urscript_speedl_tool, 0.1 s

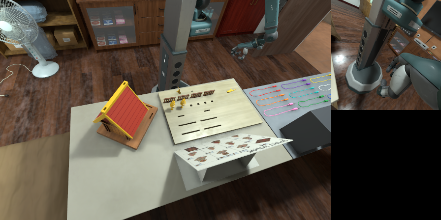R 585 683 941, -14 98 -15, -75 0 66, 15, tips 17 26 106, 17 68 108, 6 43 74. Base. Camera 1588, 7 84 54, 100 -8 0

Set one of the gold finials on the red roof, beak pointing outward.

speedl(in_tool([0.000, 0.000, 0.000, 0.00, 0.00, 0.00]), a=5)
rq_move(215)
set_thumb([0.000, 0.000, 0.000])
set_index([0.000, 0.000, 0.000])
set_middle([0.000, 0.000, 0.000])
set_base([-0.261, 0.001, -0.11])
